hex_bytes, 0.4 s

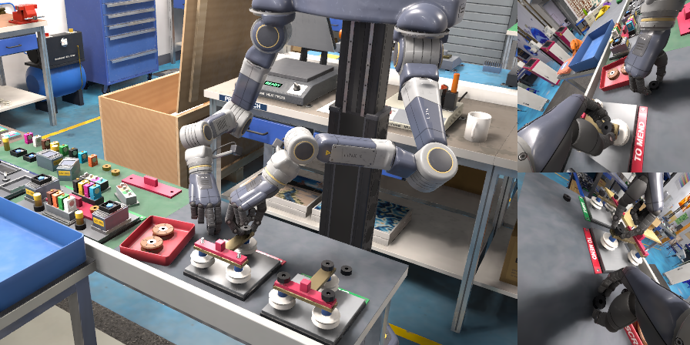R -102 730 1216, 0 100 0, 27 0 -96, 32, tips 15 23 124, 24 70 125, 6 70 125, -10 40 66, -22 39 60. L -10 654 1082, 0 100 0, 99 0 17, 16, tips 19 -30 124, 24 -64 126, 6 -60 124, -10 -40 59, -21 -41 53. Base. Camera 746, 1 43 90, 100 -3 0

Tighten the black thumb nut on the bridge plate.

800800800800800800AAD8008008008008008008008008008008008008008008007FE7F2801811809A4CFE37E57E97F28008148028008008007F57EB7E88007FC7F1800800800
